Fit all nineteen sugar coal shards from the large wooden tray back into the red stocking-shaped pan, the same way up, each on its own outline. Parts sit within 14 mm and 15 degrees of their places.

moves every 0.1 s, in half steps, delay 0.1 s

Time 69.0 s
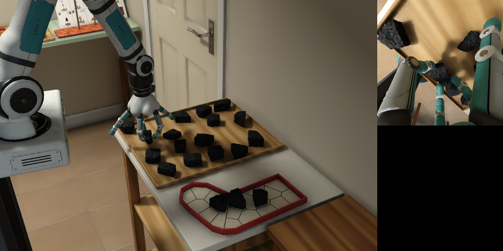C531 R461693559500600500546500411048t500469646i609465633m519527647r481526646l393465634e416545524

R550462412500440500500
R554476402500432500500
R557488401498430499500
R557494401498432499500
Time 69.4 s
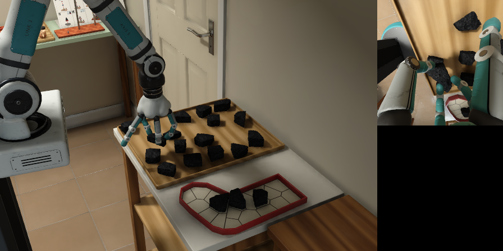C531 R472687539500600501582501443048t500469646i609465633m519527647r481526646l394465635e417543514

R557498399498432499500
R558500397499430498500
R558500397499428498500
R558500395498428499500
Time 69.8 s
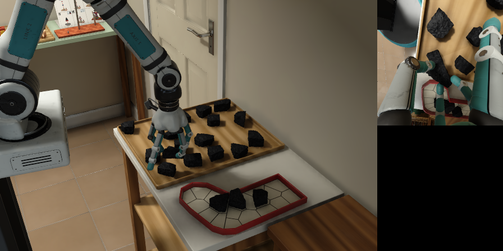C531 R485687517500600501600500493048t500469646i609465633m519527647r481526646l394465635e423544506

R560500396498428499500
R560500396499426498500
R561500394499424498500
R561500392498424499500
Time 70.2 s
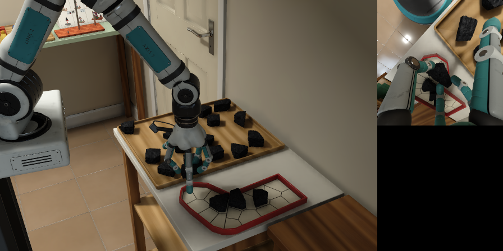C531 R500687491500600501585500553048t500469646i609465633m519527647r481526646l394465635e431548497

R563500390496424499500
R560500396499428498500
R553500408499436498500
R539498428498450499500
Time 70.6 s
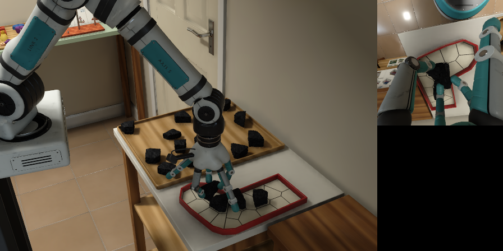C531 R511687472500600501552499585048t500469646i609465633m519527647r481526646l394465635e439555488

R523498458498468499500
R511500480498486499500
R503498495498496499500
hold
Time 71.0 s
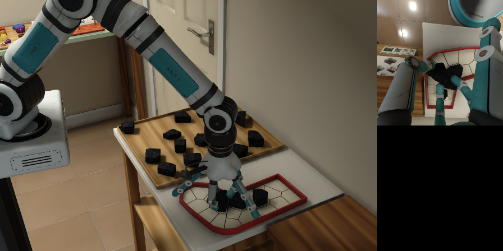C531 R515687466499600500539500592048t500469646i609465633m519527647r481526646l394465635e441557485

R498498501499500498500
hold
hold
hold
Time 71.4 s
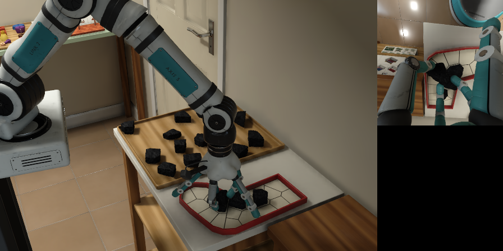C531 R515687466500600500539500592048t500469646i609465633m519527647r481526646l394465635e441557486

hold
R498498501
hold
R498498501
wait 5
R497510497502498501500
R495520497502496501500
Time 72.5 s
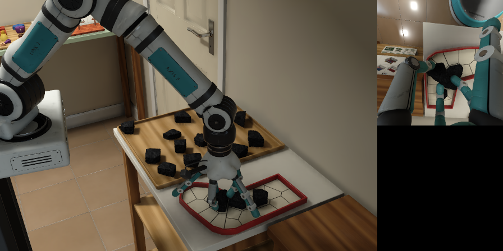C531 R515688466500600500538500592048t500469646i609465633m519527647r481526646l394465635e441557485

R495524497500496500500
R497524497
R498524499
R498522499
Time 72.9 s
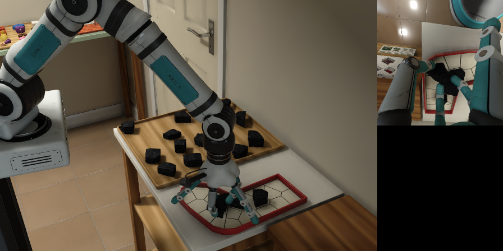C531 R514694466500600500537500593048t500469646i609465633m519527647r481526646l394465635e444560484

R498520499
R498516501
R499510504
R499506504
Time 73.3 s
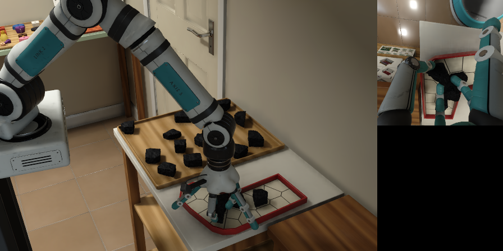C531 R514698466500600500537500593048t500469646i609465633m519527647r481526646l394465635e446562484

R499508504
R499512502
R498512499
R496510499
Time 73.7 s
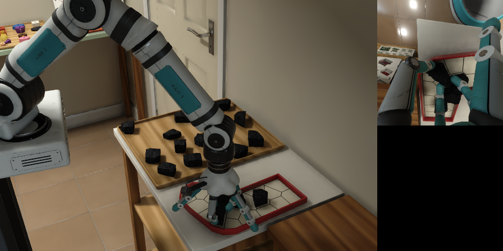C531 R514700467500600500537500593048t500469646i609465633m519527647r481526646l394465635e447563484

R496508499
R498506499
R498504499
R498502499
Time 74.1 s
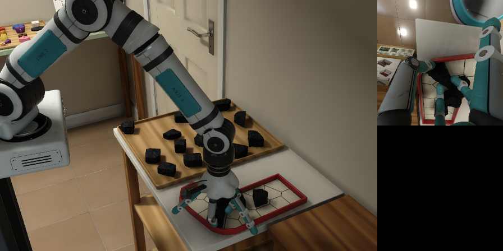C531 R514702466500600500537500593048t500469646i609465633m519527647r481526646l394465635e448564484

hold
R498500499
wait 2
R498498499t500501500m499499499r501499500
Rt500499500m500499500r500499500
R498496499m500501500r500501500
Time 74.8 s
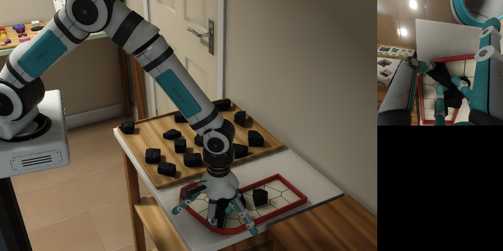C531 R514702466500600500537500593048t500470646i609465633m519527647r481526646l394465635e448564484

R498492499m501501500r499501500
R498478501t500499500
R497464505500504500500t500498500m501502500r499502500
R491458520500520500500t500494500i501500499m503504500r497504500l498499498
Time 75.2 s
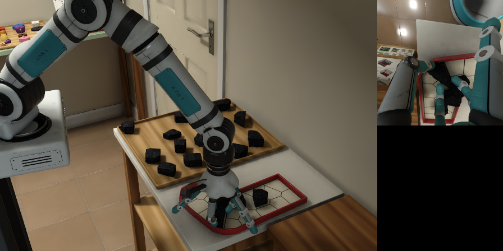C531 R514698467500600500538500593051t500468646i609465633m520528647r480527647l394465635e446562484

R486460538500538500500i502499498m502503500r498503500l496499496
R481472559500560500500t500496500i503499497l495499495
R475486574500578500500r499501500l495499496
R473494580500584500500
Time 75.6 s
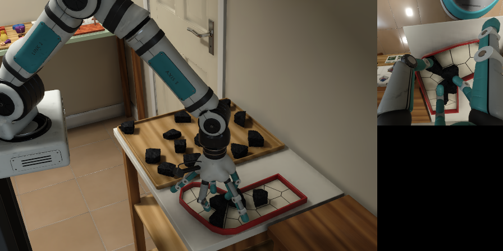C531 R511692476500600500567500574059t500463646i609464633m522531647r478530647l391464632e440556491

R473496580502584501500i504499496l498499498
R474498578502582501500
R474500578502584501500
R474500578502584501500
